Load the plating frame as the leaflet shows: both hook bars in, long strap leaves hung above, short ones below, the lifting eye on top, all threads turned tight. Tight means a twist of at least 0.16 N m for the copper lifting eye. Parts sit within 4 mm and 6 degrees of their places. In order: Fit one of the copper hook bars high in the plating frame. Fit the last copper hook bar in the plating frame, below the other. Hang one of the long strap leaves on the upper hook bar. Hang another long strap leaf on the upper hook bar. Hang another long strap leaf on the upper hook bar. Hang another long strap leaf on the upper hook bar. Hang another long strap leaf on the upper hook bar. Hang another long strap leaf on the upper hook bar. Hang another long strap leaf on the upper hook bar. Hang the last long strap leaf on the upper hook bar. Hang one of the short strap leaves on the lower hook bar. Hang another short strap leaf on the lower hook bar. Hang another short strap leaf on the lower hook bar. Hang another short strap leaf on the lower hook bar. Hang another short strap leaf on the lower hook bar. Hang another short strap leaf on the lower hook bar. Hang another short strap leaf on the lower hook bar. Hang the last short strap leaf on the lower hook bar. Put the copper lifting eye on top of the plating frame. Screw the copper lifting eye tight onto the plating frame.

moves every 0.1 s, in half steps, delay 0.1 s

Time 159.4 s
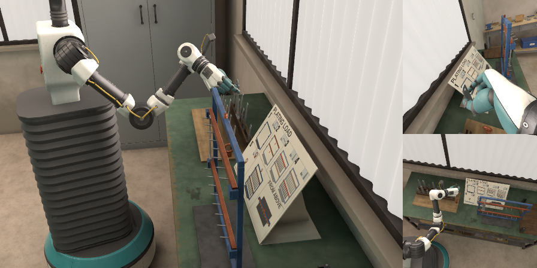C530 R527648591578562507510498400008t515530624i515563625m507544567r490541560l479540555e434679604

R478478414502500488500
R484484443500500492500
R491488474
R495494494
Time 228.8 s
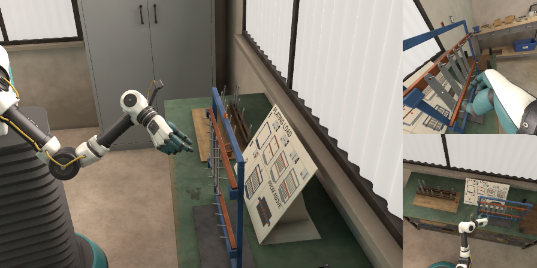C530 R485662520579561505508499400016t515525624i515569625m506544574r490540566l479539560e382682532

R481540613498500506500
R481540611
R482540609501500504500
R483534597501500504500
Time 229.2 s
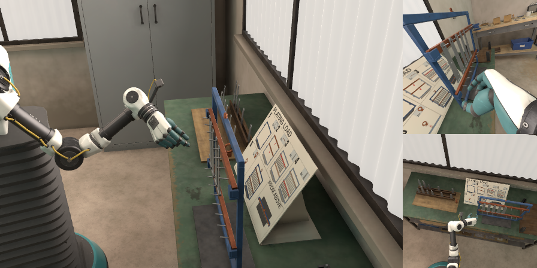C530 R481671542577564505508498400016t515525624i515569625m506544574r490540566l479539560e377686554

R486524573
R491514545
hold
hold
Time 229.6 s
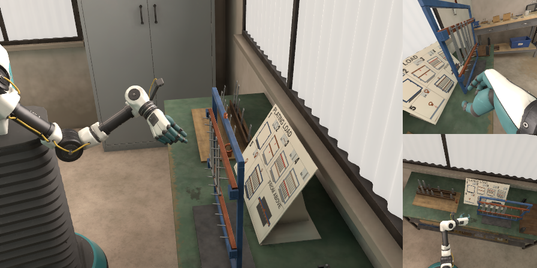C530 R479677557576565504507498400016t515525624i515569625m506544574r490540566l479539560e373686566

hold
hold
hold
B501501500
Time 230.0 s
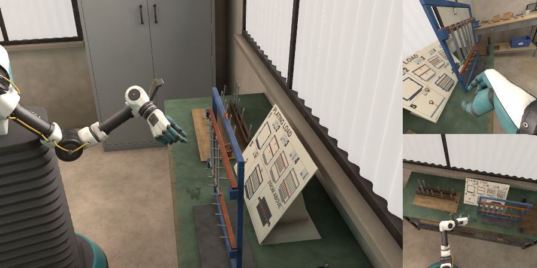C530 R479677558576565505508499400016t515525624i515569625m506544574r490540566l479539560e372686566

B504506500
B508513500
B513520500
B518526500
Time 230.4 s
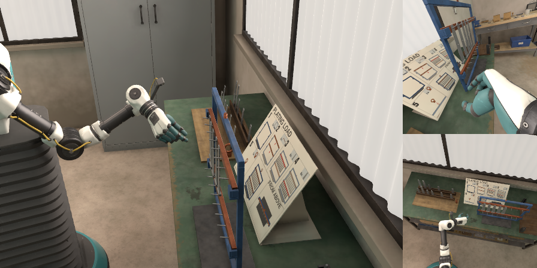C530 R480677561576565505508499400016t515525624i515569625m506544574r490540566l479539560e373686569

B522533500
B525539500
B528544500
B531547500
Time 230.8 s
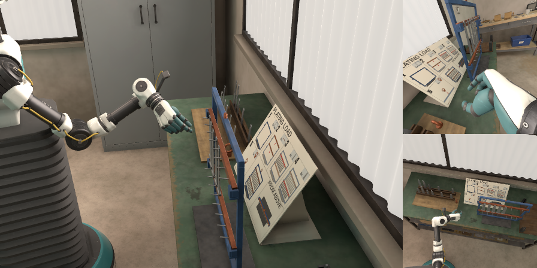C530 R484677579576565505508499400016t515525624i515569625m506544574r490540566l479539560e377686585

B534551501
B537555501
B538558500
B540560500
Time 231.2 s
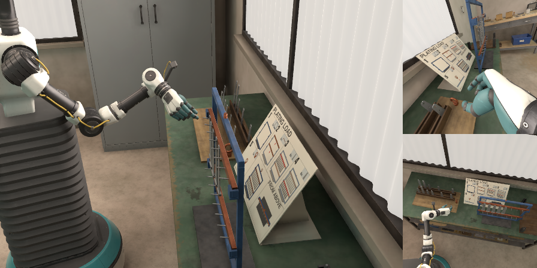C530 R489677602576565505508499400016t515525624i515569625m506544574r490540566l479539560e382686610

B539560500
B540561500
B540561500
B538558501
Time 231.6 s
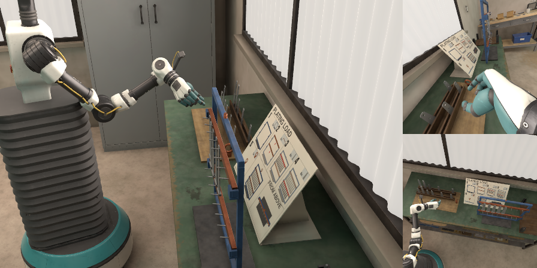C530 R496677636576565505508499400016t515525624i515569625m506544574r490540566l479539560e389686641

B537556501
R496496499 B535553500
B533550500
B530546500
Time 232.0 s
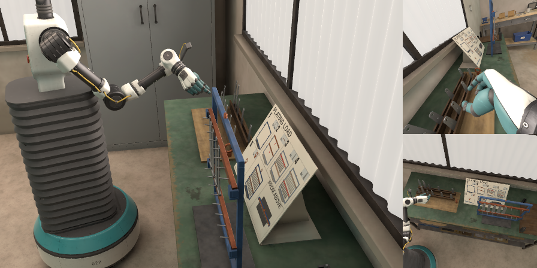C530 R502677661576565505508498400016t515525624i515569625m506544574r490540566l479539560e395686669

B527541500
B523535500
B519529500
B515522500
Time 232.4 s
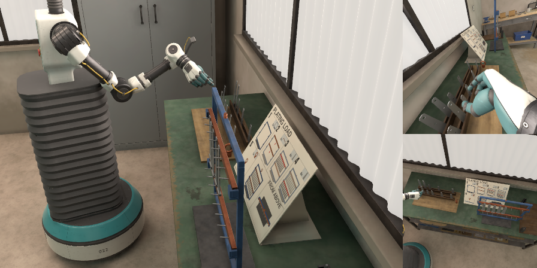C530 R506677684576565505508498400016t515525624i515569625m506544574r490540566l479539560e399686690

B511516500
B506510500
hold
hold
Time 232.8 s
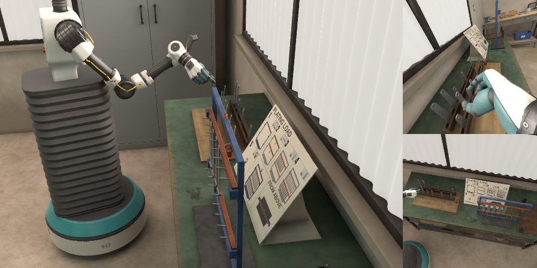C530 R508677691576565505508498400016t515525624i515569625m506544574r490540566l479539560e401686698

hold
hold
hold
hold
